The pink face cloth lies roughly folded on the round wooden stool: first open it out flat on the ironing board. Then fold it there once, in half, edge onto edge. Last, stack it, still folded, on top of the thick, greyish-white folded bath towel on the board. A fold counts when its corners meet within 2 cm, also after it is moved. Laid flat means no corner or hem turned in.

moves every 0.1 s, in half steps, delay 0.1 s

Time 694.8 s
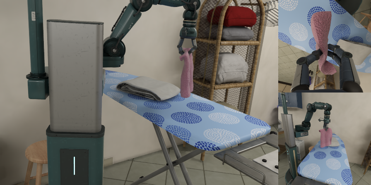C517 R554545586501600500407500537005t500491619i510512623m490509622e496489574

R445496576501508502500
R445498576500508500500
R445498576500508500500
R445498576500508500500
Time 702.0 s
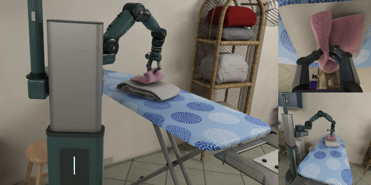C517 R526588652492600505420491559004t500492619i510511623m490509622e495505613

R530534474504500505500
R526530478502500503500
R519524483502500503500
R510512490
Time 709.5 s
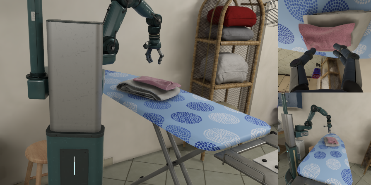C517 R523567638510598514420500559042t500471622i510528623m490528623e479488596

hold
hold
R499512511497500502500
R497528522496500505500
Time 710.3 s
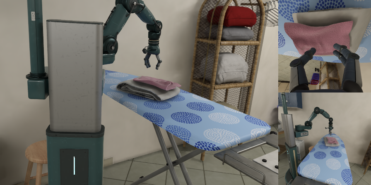C517 R522579648503600508420497560042t500471622i510528623m490528623e484493605

R497564545493500508500
R496548528496500505500
R497536512
R498530504500500500500
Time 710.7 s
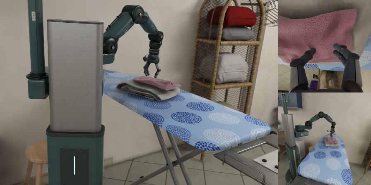C517 R522592657496600503420495560042t500471622i510528623m490528623e491506617

R498528501
R497526500500500500500
hold
R499502498
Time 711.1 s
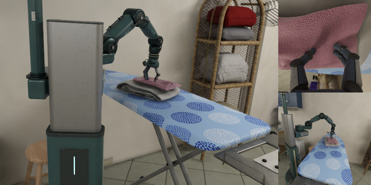C517 R522598658496600502420495560042t500471622i510528623m490528623e492510620

hold
Rm500501500
R499500498
R502502499
R503504500
R507504502i500501500
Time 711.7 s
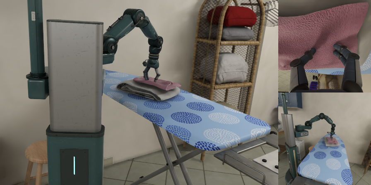C517 R522598658496600502420495560042t500471622i510528623m490528623e493511620

R510502503
R512500503
R512500503
hold
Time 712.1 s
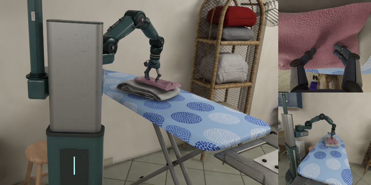C517 R524599659496600502420495560042t500471622i510529623m490528623e494512620

Rt500499500i500499500
hold
hold
R499504498m500499500
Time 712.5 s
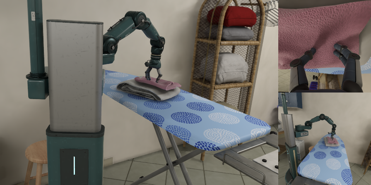C517 R525599659496600502420495560043t500471622i510529623m490529623e494513621

R497508500
R490506500
R483502501i500498499
R478500501
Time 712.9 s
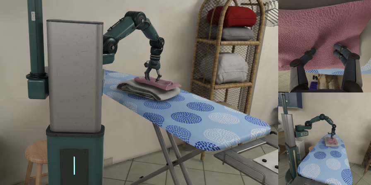C517 R524600659496600502420495560042t500471622i510528623m490528623e494513621

R476500501i500499500
R476502501
R474500502i500501501m500502501
R473500501i500502501m500503501
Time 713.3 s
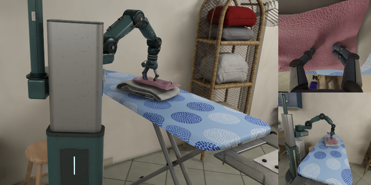C517 R520600660496600503420496560041t500469622i510525622m490525623e492511621

R473500501499500498500t500502500i500503501m500504501
R473500501i500503501m500504501
R476500501t500503500i500503501m500504501
R483500501i500503500m500504500
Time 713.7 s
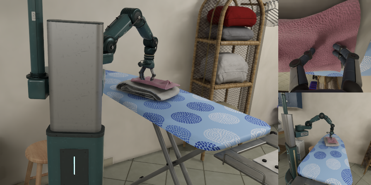C517 R515600661497600502420497560042t500470622i510527623m490527623e488509622

Rt500503500i500503500m500504500
Ri500504500m500504500
hold
R495498496m500504501
R493486498t500502500i500503501
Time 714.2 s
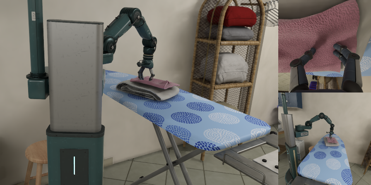C517 R514600661497600502420497560043t500471622i510528623m490528623e488509622

R494470499499500498500
R493460500496500495500m500502500
R490456500496500495500t500499500i500499500m500499500
R478454504497500492500i500498499m500497499
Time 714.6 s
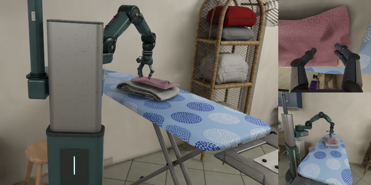C517 R513593661499600500420499560044t500473622i510530624m490531624e485506621

R465452510495500486500
R449448516494498482500
R437444520494498479500
R433444521493500478500
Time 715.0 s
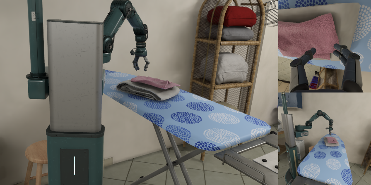C517 R503581665512599496420512559042t500471622i510528623m490528623e472498621

R437446520491500479500
R451458515495498484500
R467472510497500490500
R484484502498500494500
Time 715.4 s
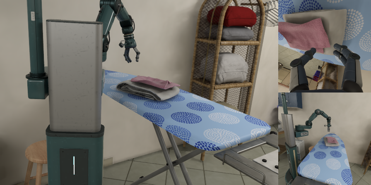C517 R492572669525597492423524558042t500471622i510528623m490528623e461496622

hold
R500500497
hold
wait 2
R510512500497502500500
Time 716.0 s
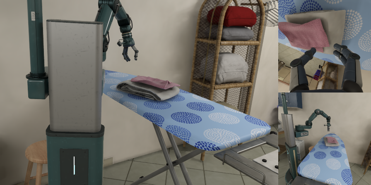C517 R492571669526596492423526558042t500471622i510528623m490528623e460496622

R524526502494502499500
R539542505493502500500
R550556507492504499500
R555562506490506497500
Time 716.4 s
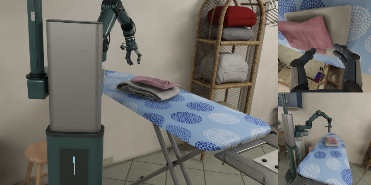C517 R498578670526596487424528558042t500471622i510528623m490528623e464500626

R552560505490504497500
R540550502493502498500
R527540502496502498500
R514532499
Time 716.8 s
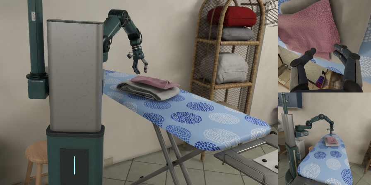C517 R508591671526594479426534558042t500471622i510528623m490528623e471512634

R506526498500500500500
R500524497
R499520498
R499512498
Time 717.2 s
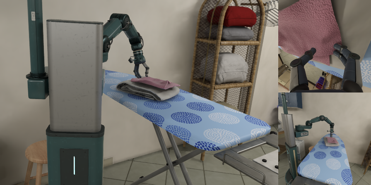C517 R510598671526594479426534558042t500471622i510528623m490528623e474518636

R499504498
hold
hold
R500504497i500500501m500501501
R503508500
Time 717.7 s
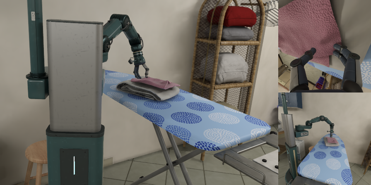C517 R509598671526594479426534558042t500471622i510528623m490527623e474518636

R505506504
R508502507
R510500510i500501500m500502500
R510500510
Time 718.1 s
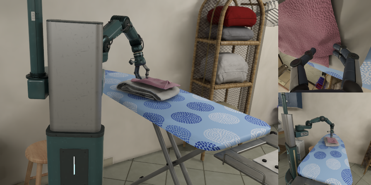C517 R511599673526594479426534558041t500471622i510527623m490527623e475521637

R510502510i500502500m500503500
R512500509
R512500509
R509500508
